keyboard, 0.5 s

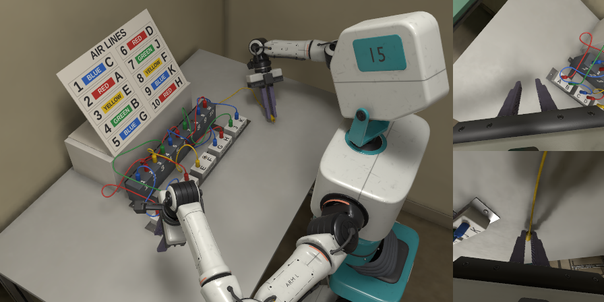R 179 1143 1289, 20 83 -53, 93 0 36, 13. L -166 1017 650, -30 94 17, -24 -24 94, 36. Base. Camera 1173, 1 72 69, 100 -1 0

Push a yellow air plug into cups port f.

R> d102 r35 w35 x13
